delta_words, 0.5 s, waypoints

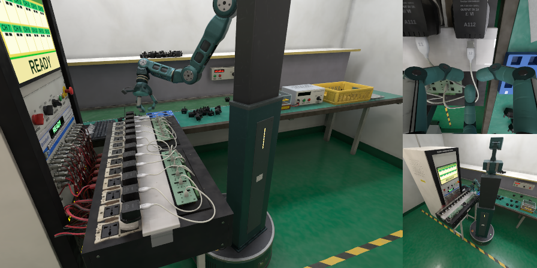R -313 365 1121, 2 100 -1, 22 1 98, 23, tips 0 -20 136, 17 10 137, -17 10 136. Base. Camera 540, -1 41 91, 100 2 0

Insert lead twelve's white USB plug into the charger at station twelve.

R left 14 down 43 near 5 tipnear 1 tipright 3 open 1t500499500i500500500m500500500 B500500500
